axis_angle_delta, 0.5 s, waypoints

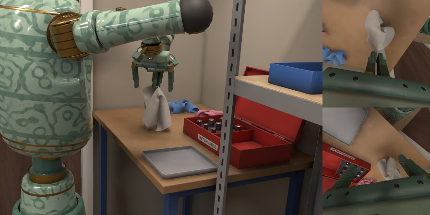R 345 -91 221, 16 19 -97, -77 64 0, 110. L 439 104 178, 0 25 -97, -100 0 0, 6. Base. Camera -108 -1176 449, 40 88 -25, 92 -40 5

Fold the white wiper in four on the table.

left position: 1.0 -2.0 1.6; rotation: -0.49 -0.77 -0.40 0.1; gripper: 0.5
base: 0.0 0.0 0.0
